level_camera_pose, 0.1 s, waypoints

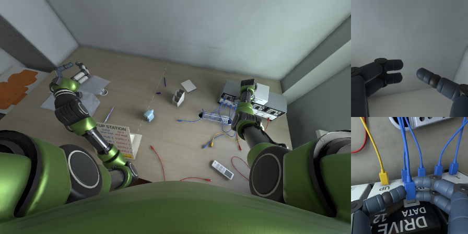R 505 814 532, -11 99 11, -91 -14 39, 9, tips 0 -12 126, 12 14 132, -12 14 129. L -435 340 440, 9 -13 99, -99 -11 8, 20, tips 0 19 129, 12 -18 130, -12 -18 130. Base. Head 0 62. Camera 1654, -1 89 46, 100 1 0
R626704383489599511409486539009t500500500i500500500m500500500 L391585360509487599401489508020t500500500i500500500m500500500 B500500500 E500500

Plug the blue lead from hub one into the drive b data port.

R626703385490599512409486539000t500512494i500487493m500489495 B501500500
